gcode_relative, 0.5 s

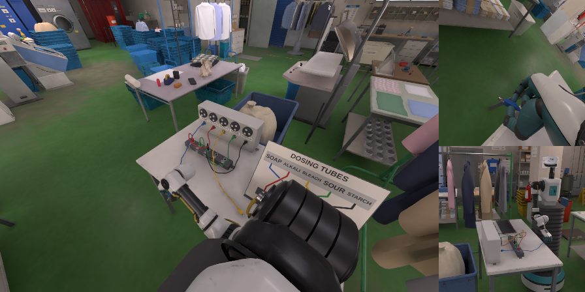R 469 -174 824, 1 -2 -100, 84 55 -1, 2, tips 19 35 106, 18 58 108, 6 45 62, -10 44 56, -22 42 51. Base. Head -49 44. Camera 49 -64 1515, 47 -54 -70, -75 -66 1

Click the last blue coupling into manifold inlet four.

G91 G1 X4.2 Y6.0 Z-21.9 A-0.4 B-0.4 C-0.4 S0.2
M100 (thumb) -1.9 -9.8 8.0
M100 (index) -3.0 9.1 8.0
M100 (middle) 0.0 0.0 -1.1
M100 (ring) -0.9 -0.1 -0.9
M100 (little) -0.3 0.1 -1.1
